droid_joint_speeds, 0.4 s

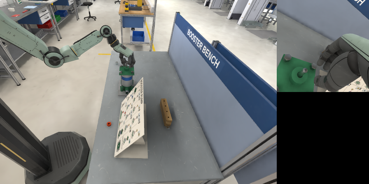R joints 1 29 84 -27 -83 41, 743 -97 268, 3 -4 -100, 69 -72 5, 25, tips 20 34 149, 31 78 150, 8 78 150, -13 48 80. Torso joints 841. Base. Camera 317 -859 808, 42 60 -68, 84 -54 4

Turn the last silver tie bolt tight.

[0.19, 0.01, -0.12, 0.49, 0.41, -0.75, 0.78, 0.000, 0.000, 0.000, 0.000, 0.000, 0.000, 0.000, 0.000, 0.000, 0.000, 0.000, 0.000, 0.000, 0.000, 0.000, 0.000]
